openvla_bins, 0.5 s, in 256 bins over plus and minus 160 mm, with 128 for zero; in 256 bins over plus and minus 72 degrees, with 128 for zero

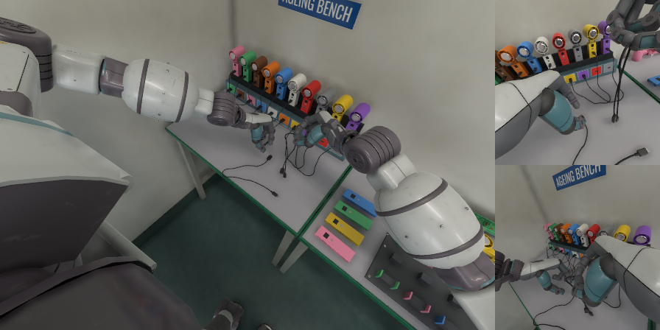R 152 -95 681, -66 18 73, 36 -77 52, 0, tips 24 45 133, 28 61 134, 9 56 79. L 73 -79 822, 28 70 66, -63 65 -42, 12, tips 21 -35 153, 23 -81 155, 9 -55 93. Base. Camera 743, 0 -57 -82

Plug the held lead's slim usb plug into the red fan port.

133 106 135 128 129 129 0 128 128 128 128 128 128 128 128 128 128 128 128 128 128 128 25 128 128 128 128 128 128 128 128 128 128 128 128
